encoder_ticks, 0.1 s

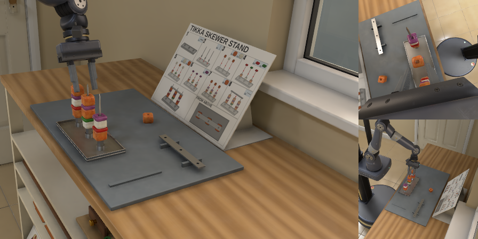R joints -10 27 94 -26 66 -67, 465 -16 160, -1 -41 -91, -100 1 1, 40. Torso joints 532. Base. Camera 56 -1072 585, 51 75 -42, 84 -54 6
1931,2359,3115,1755,2801,1283,40,532,0,0,2048

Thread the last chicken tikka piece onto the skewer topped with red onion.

1916,2404,3033,1772,2853,1305,43,532,0,0,2048
